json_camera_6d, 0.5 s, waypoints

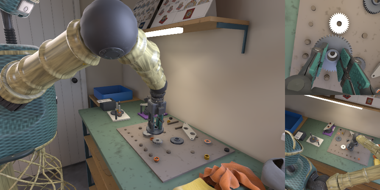R 67 160 905, -3 90 43, 91 -15 38, 32. Base. Camera 499, 0 -97 -26
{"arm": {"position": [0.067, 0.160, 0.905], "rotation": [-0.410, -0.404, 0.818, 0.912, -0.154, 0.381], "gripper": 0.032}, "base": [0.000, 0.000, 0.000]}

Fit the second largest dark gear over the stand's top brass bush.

{"arm": {"position": [-0.033, 0.085, 1.054], "rotation": [-0.420, -0.341, 0.841, 0.907, -0.136, 0.398], "gripper": 0.002}, "base": [0.000, 0.000, 0.000]}
